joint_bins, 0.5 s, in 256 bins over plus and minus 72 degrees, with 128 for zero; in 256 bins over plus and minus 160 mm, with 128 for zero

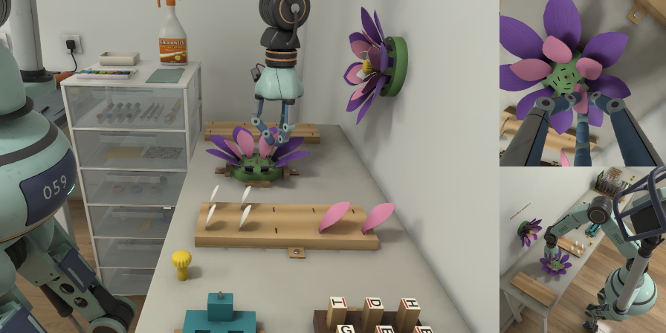R joints -22 35 103 -6 35 19, 451 185 78, 1 -1 -100, 99 12 1, 1, tips 0 -11 146, 6 4 146, -7 4 146. Torso joints 290. Base. Camera 481 -534 365, -10 89 -44, 99 13 3

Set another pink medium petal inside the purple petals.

129 132 123 128 128 127 0 128 128 128 128 128 128 128 128 128 128 128 128 128
